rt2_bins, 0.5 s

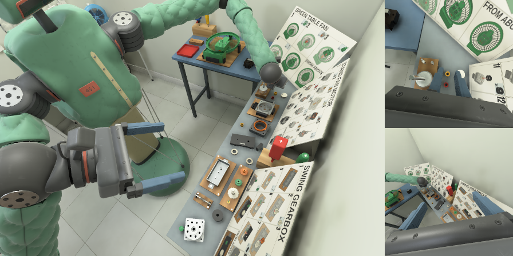R 694 -62 524, 38 79 -48, 90 -43 0, 110. L 629 645 87, -2 60 -80, 100 3 -1, 27. Camera 880 -112 824, -49 32 -81, 73 65 -18

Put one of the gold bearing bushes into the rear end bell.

0 128 128 128 128 128 128 0 129 135 116 129 128 155 192
